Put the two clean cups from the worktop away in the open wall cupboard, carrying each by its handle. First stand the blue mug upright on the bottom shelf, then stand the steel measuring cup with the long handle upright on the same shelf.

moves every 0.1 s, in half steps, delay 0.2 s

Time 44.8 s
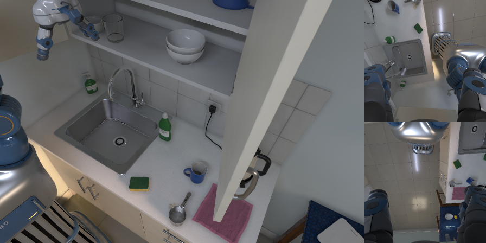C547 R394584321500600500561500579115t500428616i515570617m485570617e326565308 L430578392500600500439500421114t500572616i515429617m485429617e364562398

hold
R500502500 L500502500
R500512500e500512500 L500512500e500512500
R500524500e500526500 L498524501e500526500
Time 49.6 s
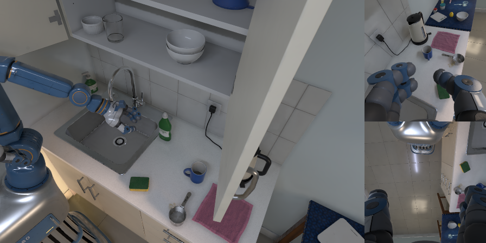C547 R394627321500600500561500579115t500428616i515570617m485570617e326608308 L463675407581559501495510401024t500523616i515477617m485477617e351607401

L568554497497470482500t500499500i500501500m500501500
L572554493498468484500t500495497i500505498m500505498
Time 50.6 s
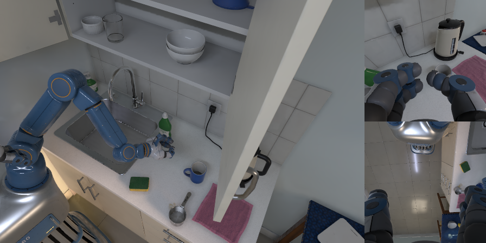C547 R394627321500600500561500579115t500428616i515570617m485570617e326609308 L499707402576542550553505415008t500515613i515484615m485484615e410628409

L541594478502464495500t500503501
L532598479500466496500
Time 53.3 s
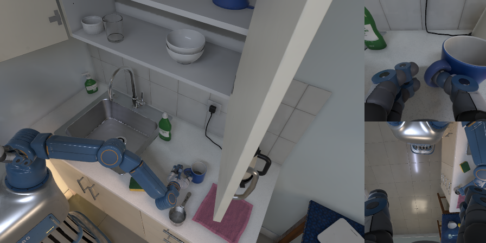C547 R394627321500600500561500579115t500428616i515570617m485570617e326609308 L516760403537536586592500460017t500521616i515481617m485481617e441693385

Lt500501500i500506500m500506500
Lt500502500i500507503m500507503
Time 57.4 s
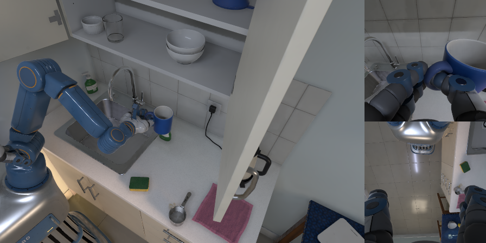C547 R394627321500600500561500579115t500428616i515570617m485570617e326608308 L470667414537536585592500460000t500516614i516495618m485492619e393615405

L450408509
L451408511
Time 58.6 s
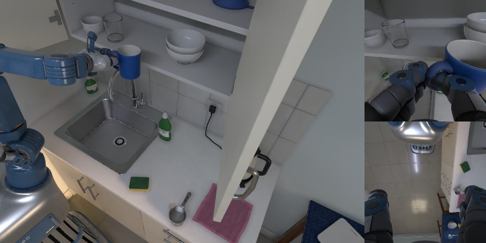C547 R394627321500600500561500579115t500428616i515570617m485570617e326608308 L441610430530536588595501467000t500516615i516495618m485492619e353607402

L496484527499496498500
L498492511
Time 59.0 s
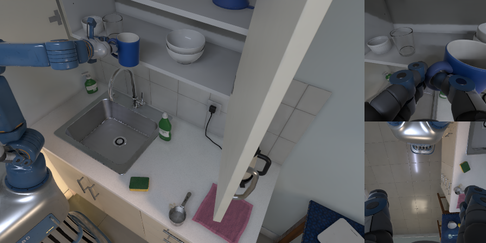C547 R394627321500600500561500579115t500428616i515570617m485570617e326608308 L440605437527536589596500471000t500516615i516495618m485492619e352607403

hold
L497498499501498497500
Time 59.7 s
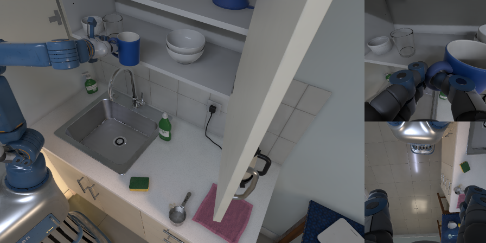C547 R394627321500600500561500579115t500428616i515570617m485570617e326608308 L441605438526536590596500472000t500516615i516495618m485492619e353607403

L538504565502500495500
L542504574502498495500
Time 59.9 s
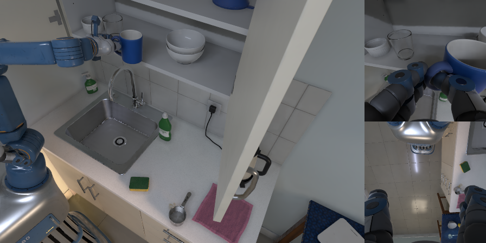C547 R394627321500600500561500579115t500428616i515570617m485570617e326608308 L444606444527535590596500472000t500516615i515495618m485492619e356607404

L543504578504498494500
L546504579
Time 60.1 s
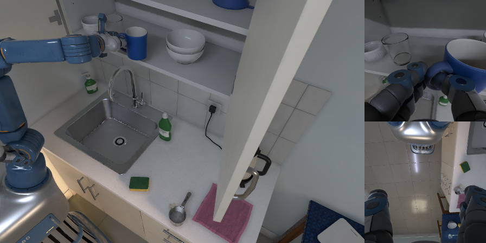C547 R394627321500600500561500579115t500428616i515570617m485570617e326608308 L449606452527534590596498472000t500516615i515495618m485492619e360607405

L546504579504500494500
L546504579i495507495
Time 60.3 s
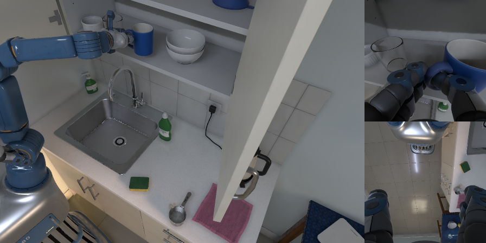C547 R394627321500600500561500579115t500428616i515570617m485570617e326608308 L452607458526533591596498473000t500516615i515495618m485492619e363607405

L544504579504498494500
L542504576504498494500
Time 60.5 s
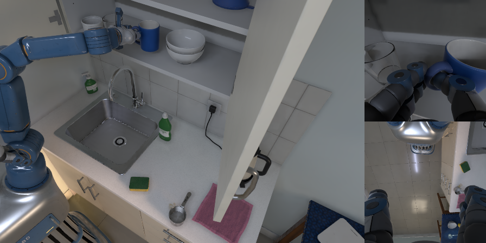C547 R394627321500600500561500579115t500428616i515570617m485570617e326608308 L459608469526531591596497473000t500516615i515495618m485492619e372609407

L539504566
L532506554503500497500
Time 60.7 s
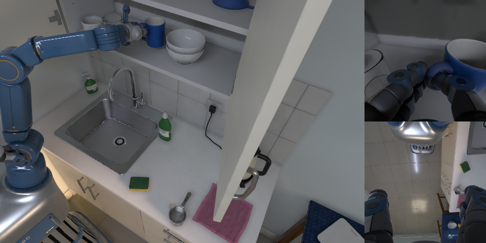C547 R394627321500600500561500579115t500428616i515570617m485570617e326608308 L462608476526530592596496474000t500516614i515495618m485492619e375610408

L521512537
L511518523503500497500
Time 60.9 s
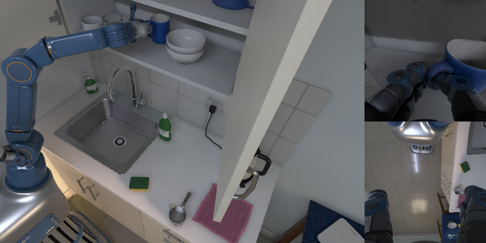C547 R394627321500600500561500579115t500428616i515570617m485570617e326608308 L468609485526529592597495474000t500516614i515495618m485492619e384613410

L506518509
L499514503t500491495i496505497m502512493
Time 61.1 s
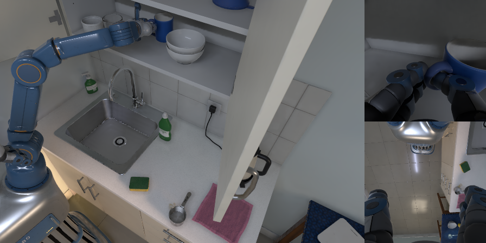C547 R394627321500600500561500579115t500428616i515570617m485570617e326608308 L470611488526528592597495474000t500516614i515495618m485492619e386614411

L498506501t500497498i499502499m501504498
Lt500501500i500499499m500499499
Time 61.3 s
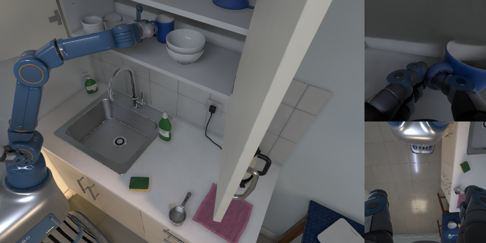C547 R394627321500600500561500579115t500428616i515570617m485570617e326608308 L470613489526527593597495474000t500516614i515495618m485492619e385614411

Lt500502500i500496499m500498497
Lt500502500i499498497m500496499
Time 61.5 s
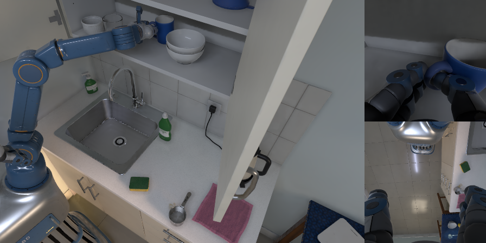C547 R394627321500600500561500579115t500428616i515570617m485570617e326608308 L470614489526527593596495474001t500516614i515494618m484492619e385614411

Lt500502499i499495499m500496498
Lt500502500i500496499m500496499
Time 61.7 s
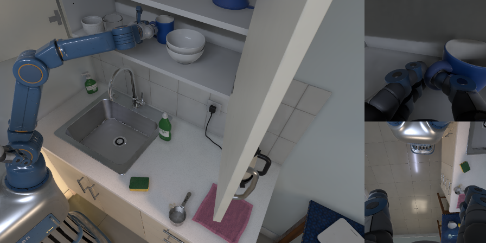C547 R394627321500600500561500579115t500428616i515570617m485570617e326608308 L470614489526527593596494474004t500518615i516493617m484490618e385614411

hold
Lt500501500i500499499
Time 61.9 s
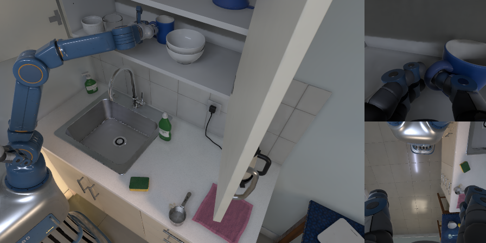C547 R394627321500600500561500579115t500428616i515570617m485570617e326608308 L470614489526527593596494474006t500519615i515492616m484489618e385614411

Lm500499500
hold
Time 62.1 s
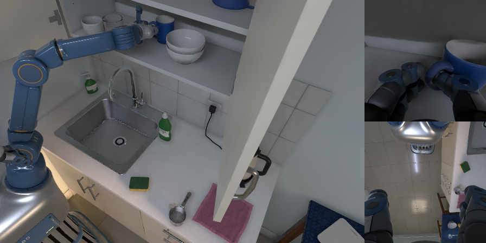C547 R394627321500600500561500579115t500428616i515570617m485570617e326608308 L470614489526527593596494474009t500520615i515490616m484487617e385614411

hold
L500500485
L503500469t500503500i500495501m500496500
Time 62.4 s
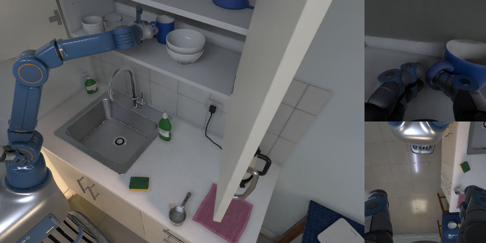C547 R394627321500600500561500579115t500428616i515570617m485570617e326608308 L470614489526527593596494474010t500520615i515490615m484486617e385614411

L503498454t500504501i500491502m500493500
L503496441498502501500t500502501i500491502
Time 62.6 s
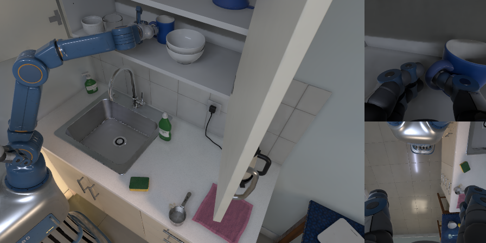C547 R394627321500600500561500579115t500428616i515570617m485570617e326608308 L470614487526527593596494474010t500521615i515489615m484486617e384613410

L501492425496502500500i500493502
L499490408494502496500i500495501m501497501
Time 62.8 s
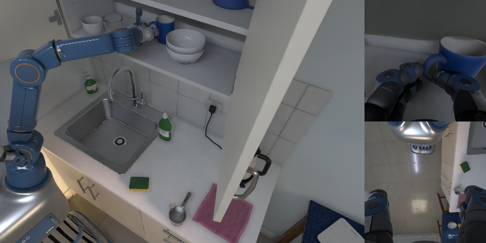C547 R394627321500600500561500579115t500428616i515570617m485570617e326608308 L471614482526527593596494474016t500523615i515485616m484483617e383613410

L496490396492504495500
L495494393489508494500
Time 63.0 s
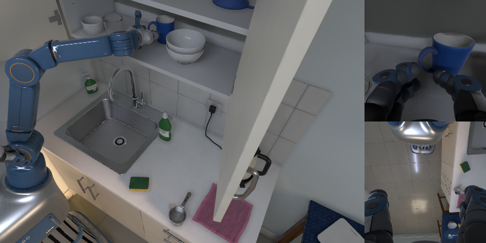C547 R394627321500600500561500579115t500428616i515570617m485570617e326608308 L471613475527528592596494473019t500523615i515482617m484481617e382612409

L497506394488508492500m500499500
L500518397487510490500
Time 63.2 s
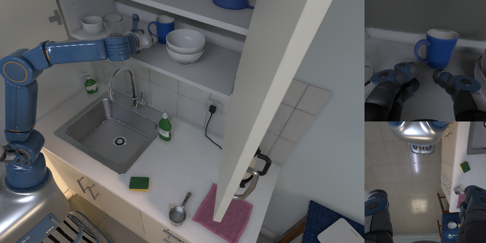C547 R394627321500600500561500579115t500428616i515570617m485570617e326608308 L471612464529530591596491472021t500523615i515480617m485480617e379611408

L507536403487512488500
L510552410486512486500
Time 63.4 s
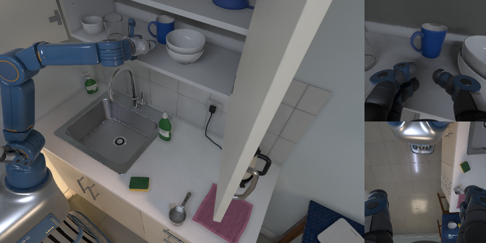C547 R394627321500600500561500579115t500428616i515570617m485570617e326608308 L470612452533533588594487469021t500523616i515479617m485479617e376610407

L514568421485512484500
L518578431485514482500
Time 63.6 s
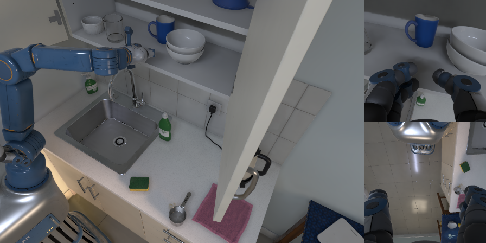C547 R394627321500600500561500579115t500428616i515570617m485570617e326608308 L471618439540536584591479465021t500523616i515479617m485479617e373609407

L522586442485514482500
L523590448485514484500
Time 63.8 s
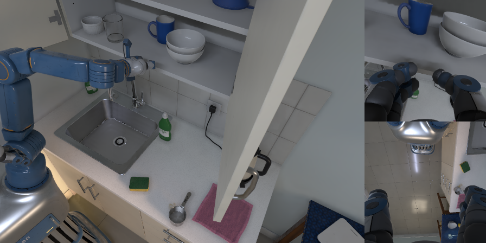C547 R394627321500600500561500579115t500428616i515570617m485570617e326608308 L472623432545537581589474463021t500523616i515479617m485479617e373609407

L523594455483514485500
L524596458483516485500
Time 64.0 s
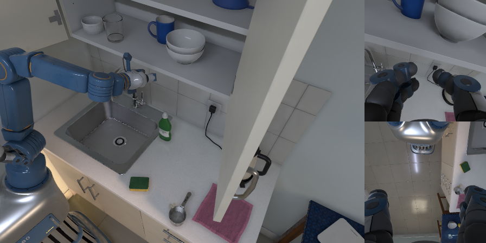C547 R394627321500600500561500579115t500428616i515570617m485570617e326608308 L474632426552538577585465460021t500523616i515479617m485479617e372609407

L525596460483516485500
L525596460483514485500
